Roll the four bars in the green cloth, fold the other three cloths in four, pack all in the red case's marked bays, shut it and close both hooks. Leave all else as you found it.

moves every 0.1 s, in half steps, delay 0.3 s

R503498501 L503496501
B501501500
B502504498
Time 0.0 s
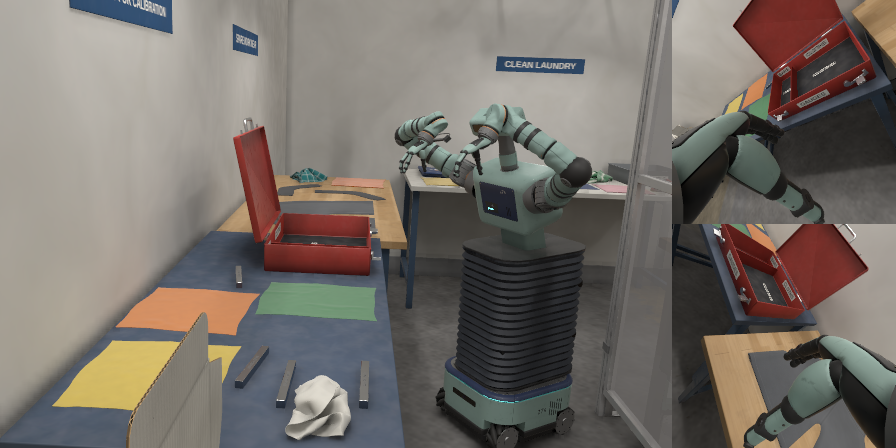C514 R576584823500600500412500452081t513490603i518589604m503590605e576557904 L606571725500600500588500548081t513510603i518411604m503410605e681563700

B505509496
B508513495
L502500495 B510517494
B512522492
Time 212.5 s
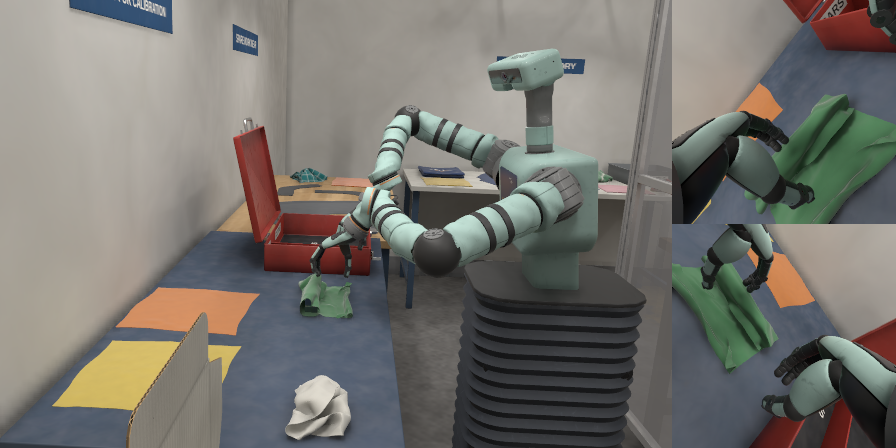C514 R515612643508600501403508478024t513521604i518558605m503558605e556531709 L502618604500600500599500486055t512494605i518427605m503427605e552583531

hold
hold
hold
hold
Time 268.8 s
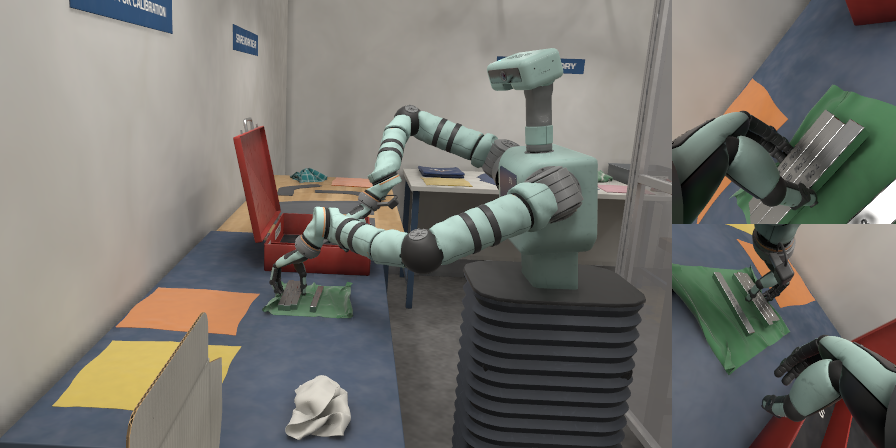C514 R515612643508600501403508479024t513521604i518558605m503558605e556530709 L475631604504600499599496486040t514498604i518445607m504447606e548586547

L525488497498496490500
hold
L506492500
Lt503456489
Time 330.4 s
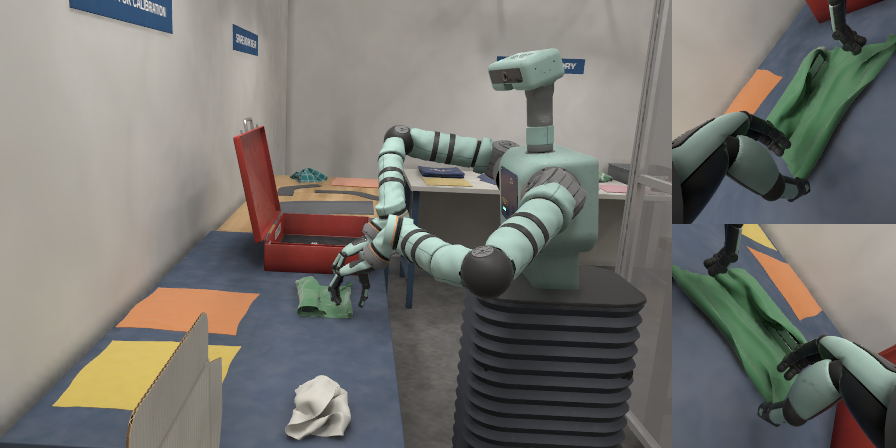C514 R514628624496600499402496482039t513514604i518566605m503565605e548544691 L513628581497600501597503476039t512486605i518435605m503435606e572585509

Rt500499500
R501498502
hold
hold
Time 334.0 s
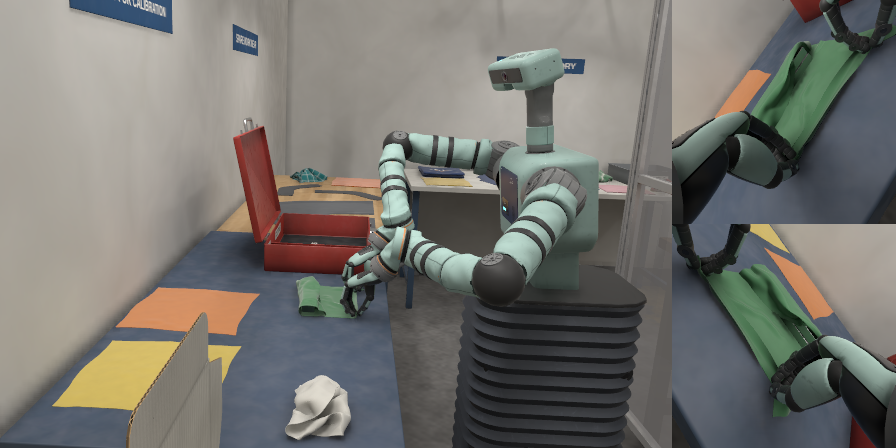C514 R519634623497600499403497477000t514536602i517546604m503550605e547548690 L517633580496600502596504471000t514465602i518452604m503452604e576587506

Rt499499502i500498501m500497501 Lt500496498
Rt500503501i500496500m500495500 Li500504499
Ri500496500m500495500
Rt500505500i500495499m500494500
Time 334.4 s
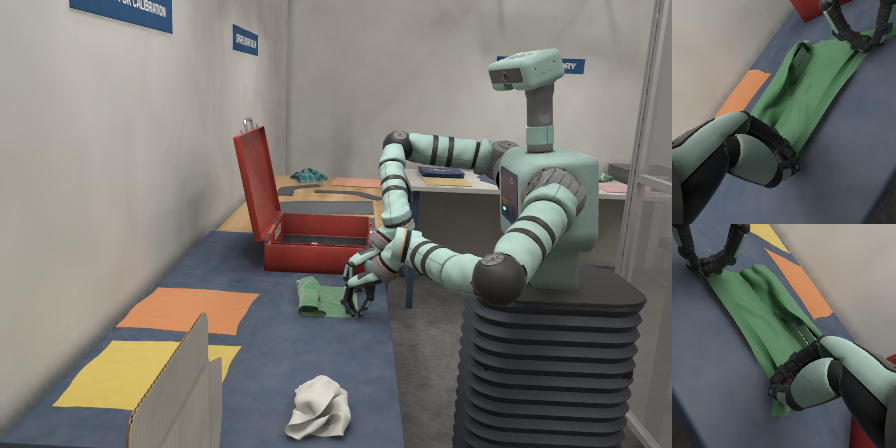C514 R519634623497600499403497477001t513534604i518546605m503549605e547548690 L517633580496600501596504471000t514465603i518452604m503452604e576587506

Rt500506499i500495498m500494499
R501498502i500497499m500497499
Rt501510497i499495498m500497498
Rt502515495i499492497m501495497
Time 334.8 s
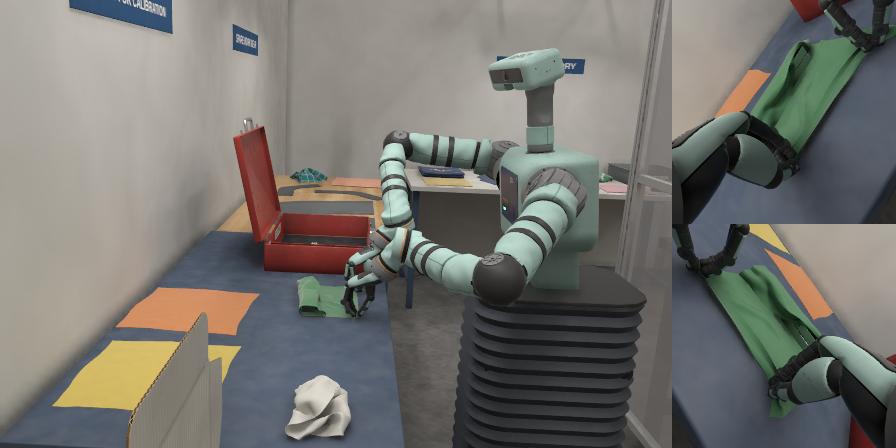C514 R519633623497600499403497477000t512535605i518543606m503545606e547548690 L517633580496600501596504471000t514465602i518453604m503452604e576587506

hold
hold
Rt502515495m500494497
R503498501i498493497
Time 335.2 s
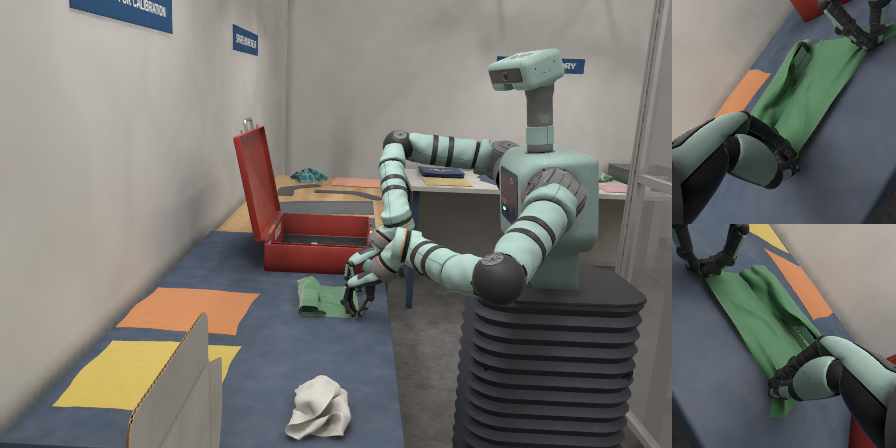C514 R519633623497600499403497477000t512536605i518541605m503544606e547548690 L517633580496600501596504471000t514465602i518453604m503452604e576587506

hold
R503494501t502516495i498492496m501493497 L501494502
R501490502 L501490502
R498486501 L499488503
R498482501 L499486503
R498482501501500502500 L499484503
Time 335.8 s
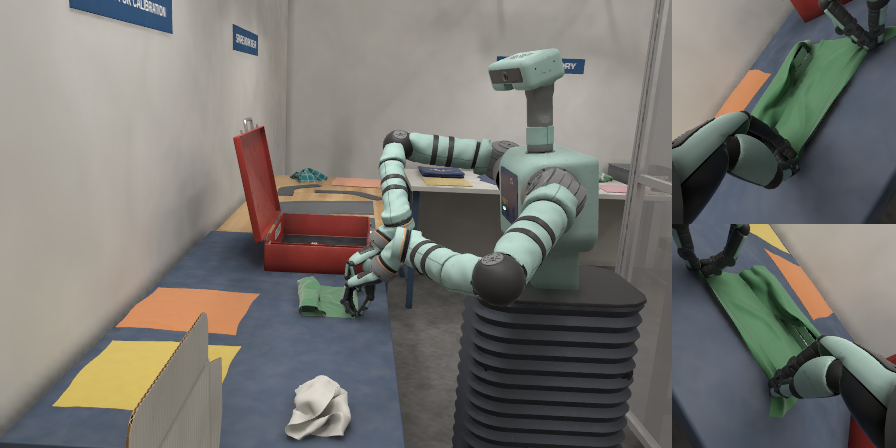C514 R519633623497600499403497477000t511536605i518540605m503545606e547547690 L517633580496600501596504471000t514465602i518453604m503452604e576587506

R500484500 L499486503
R500490500 L501490502
R501494502 L501494502
hold
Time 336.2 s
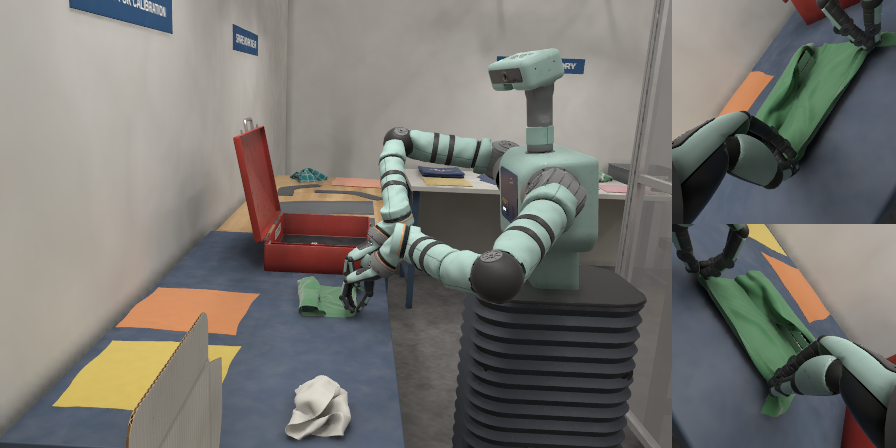C514 R518630622496600499403496477000t512537605i518541605m503545606e548545690 L516631580496600501596504471000t514465602i518453604m503452604e575586506

hold
hold
hold
hold
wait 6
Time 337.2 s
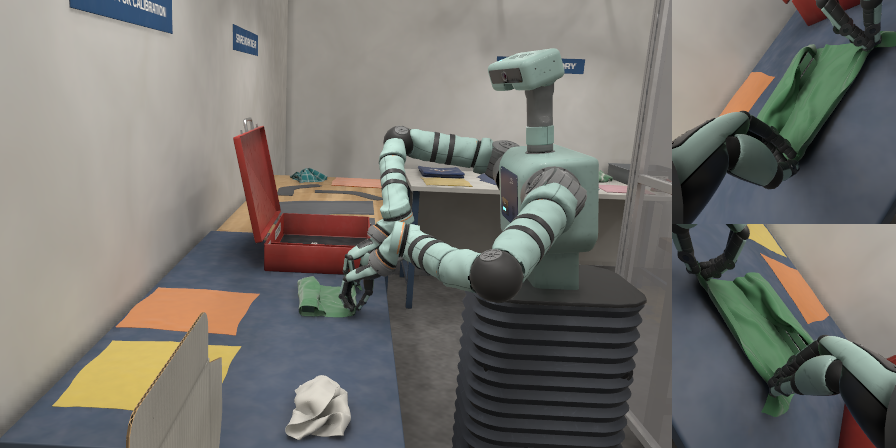C514 R518629622496600499403496477000t512537605i518541605m503545607e548545690 L516630580496600501596504471000t514465602i518453604m503452604e575585506

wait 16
R494486502 L497484503
R486474503 L491472504
R479464502 L486462501
R477460501 L483458500
R475460501 L479458502
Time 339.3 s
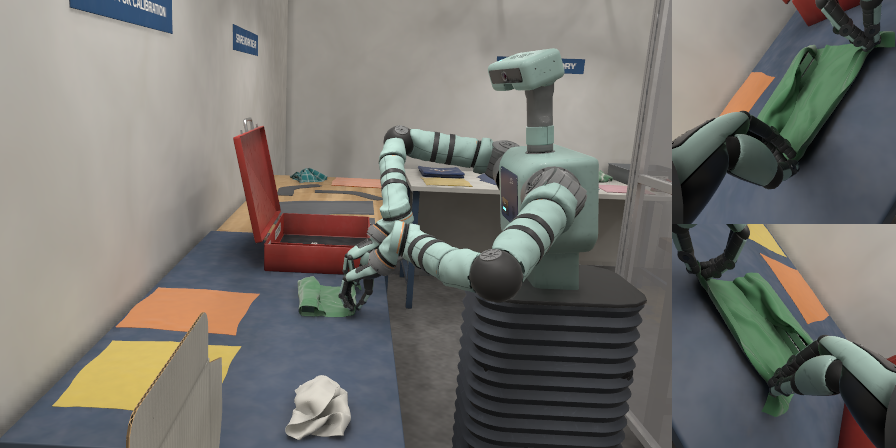C514 R517628622496600499403496477000t512537605i518541605m503545607e548544691 L516629580496600501596504471000t514465602i518453604m503452604e574585506

R471462503 L477462503
R467466504 L474464504
R465470503499500503500 L469468504
R460472503 L467472503499500503500
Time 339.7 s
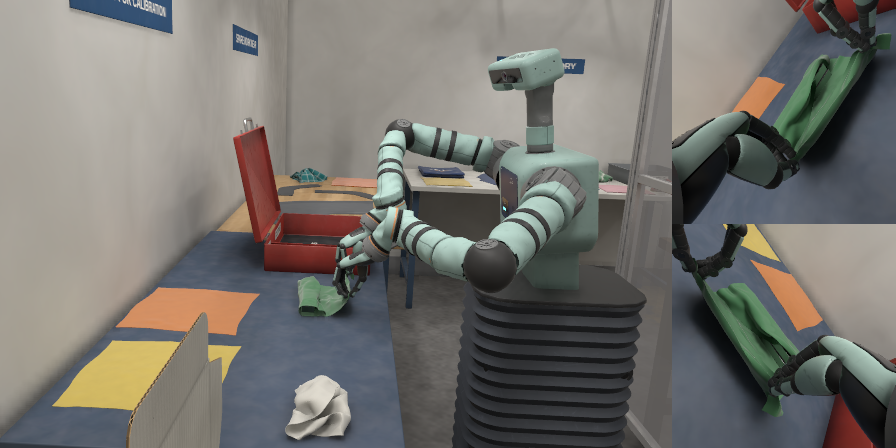C514 R512621622496600499403496477000t512537605i518541605m503545607e549539692 L512621580496600501596504471000t514465602i518453604m503452604e571580507

R458474504500500504500 L462474502500500504500
R460478503 L460480503501500504500
R460486503498502505500 L462486502502500506500
R461494505498500505500 L465494503500500506500
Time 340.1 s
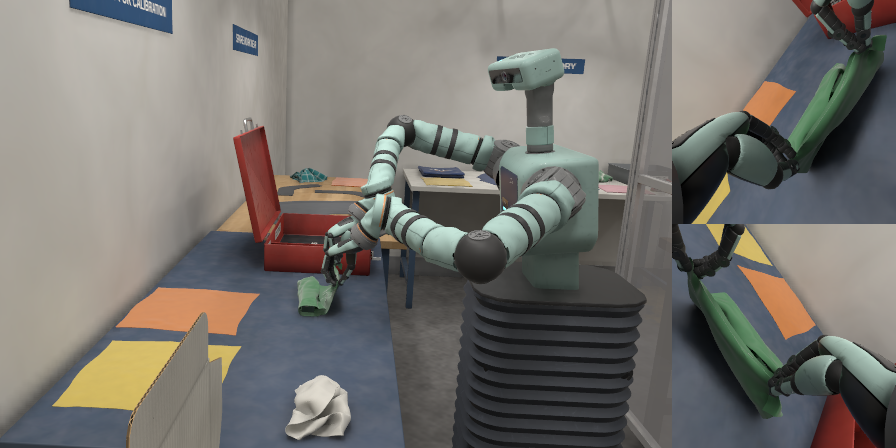C514 R503615623496600499403496477000t512537605i518541605m503545607e549537692 L504615580496600501596504471000t514465602i518453604m503452604e567577509

R463502504499500507500 L465500503500500506500
R463506504499500507500 L464506502502500506500
R465510503499500507500 L465510503503500507500
R468512502499500507500 L468514502501500508500
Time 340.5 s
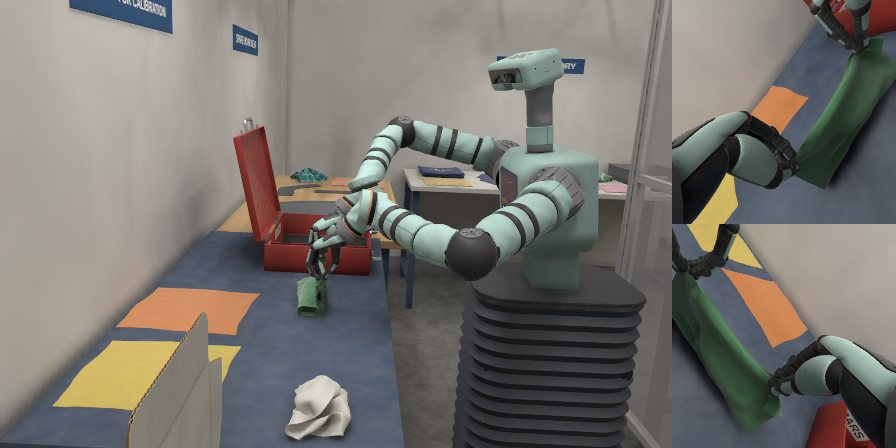C514 R494612623493600498403493477000t512537605i518541605m503545607e549538691 L495613581493600502596507471000t514465602i518453604m503452604e564577513

R473514502499500507500 L473516502501500508500
R475518503497500508500 L477518503501500508500
R479520502497500510500 L480520504503500507500
R484526502499500507500 L482524503503500507500
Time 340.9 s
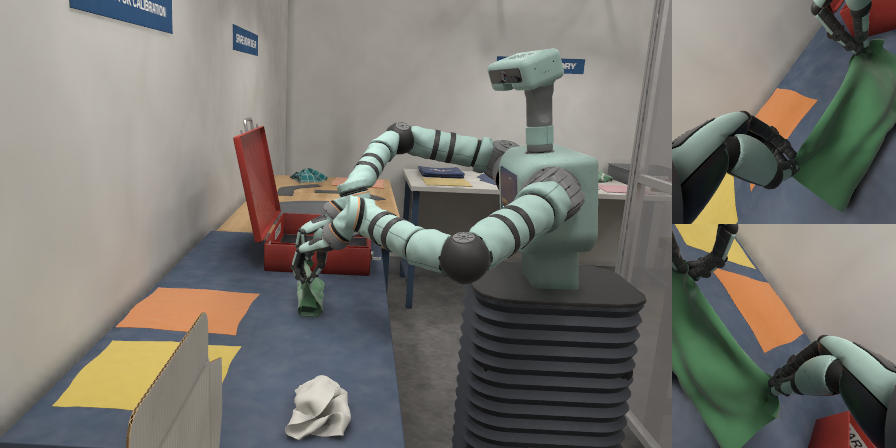C514 R485615623488599497403488477000t512537605i518541605m503545607e548543689 L487615581489599503595512471000t514465602i518453604m503452604e562580516

R484526504499500507500 L486526501501500508500
R486524503499500507500 L487524501500500506500
R492518501498500505500 L490520502502500506500
R496508501 L497510503
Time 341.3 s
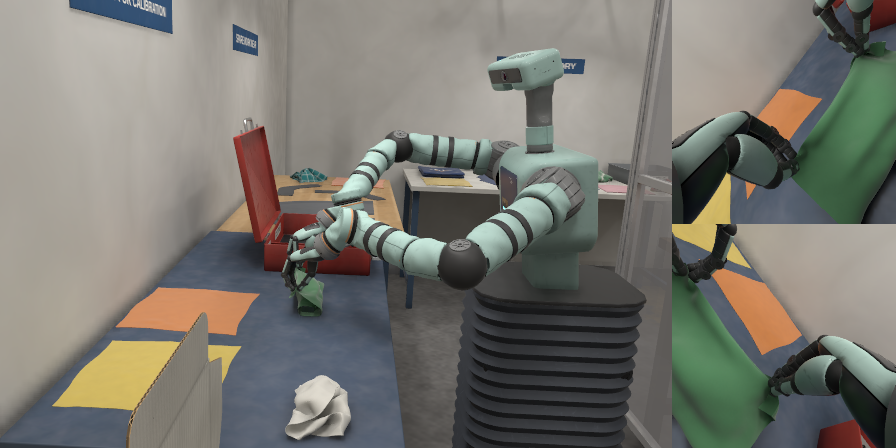C514 R480620623483599496404483477000t512537605i518541605m503545607e547548687 L481621581484599505594517472000t514465602i518453604m503452604e562585518

R501500504
hold
L503496501
hold
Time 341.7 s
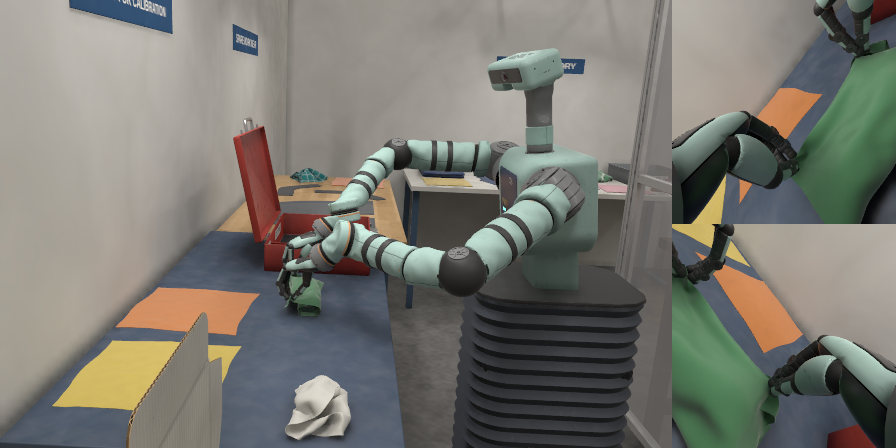C514 R477624623480598495405480477000t512537605i519541605m503545607e547553686 L479626581480598506594521472000t514465602i518453604m503452604e563588520

hold
hold
hold
hold
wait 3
